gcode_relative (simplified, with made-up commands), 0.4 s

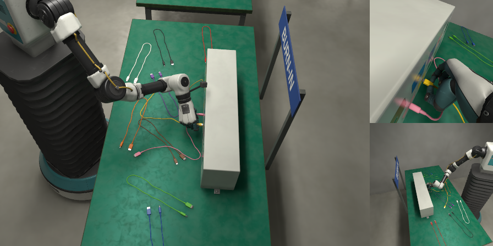R 235 -677 41, 22 -31 -92, -80 -60 1, 2, tips 18 33 107, 19 55 109, 7 46 62, -10 44 56, -22 42 50. Base. Camera -530 -1156 1344, 47 34 -82, 62 -79 3

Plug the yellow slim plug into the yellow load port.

G91 G1 X-9.4 Y12.3 Z-0.2 A0.7 B0.6 C0.0 S0.0
M100 (thumb) 1.0 8.1 -6.0
M100 (index) 2.1 -6.0 -8.0
